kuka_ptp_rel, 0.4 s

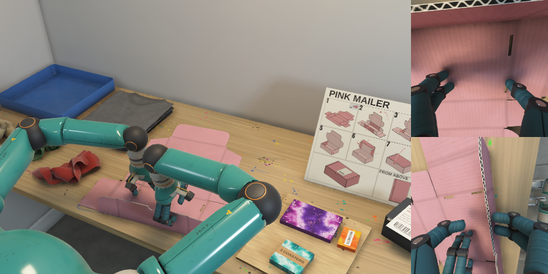R joints 130 61 -82 118 91 -84 -94, 488 -86 57, 23 0 -97, -97 1 -23, 42, tips 0 -31 129, 12 27 129, -12 30 130. L joints 123 49 -78 96 92 -87 -15, 540 44 19, 10 -1 -100, 0 100 -1, 97, tips 0 56 146, 12 -62 146, -12 -54 147. Torso joints 313. Base. Camera -271 -629 954, 71 41 -57, 47 -88 -4

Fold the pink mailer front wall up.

R: PTP_REL {A1 -1.29, A2 -0.95, A3 -2.31, A4 -2.41, A5 -3.26, A6 2.67, A7 -1.45}
R: GRIP(41.1)
R: SET_index({index_x 0.0, index_y 2.1, index_z 0.9})
L: PTP_REL {A1 -0.13, A2 -0.06, A3 -0.06, A4 -0.03, A5 -0.07, A6 0.09, A7 0.00}
L: GRIP(80.0)
L: SET_thumb({thumb_x 0.0, thumb_y 5.5, thumb_z -1.1})
L: SET_index({index_x 0.0, index_y -1.8, index_z -0.5})
L: SET_middle({middle_x 0.0, middle_y -4.1, middle_z -0.1})
SET_torso({t1 1.0})
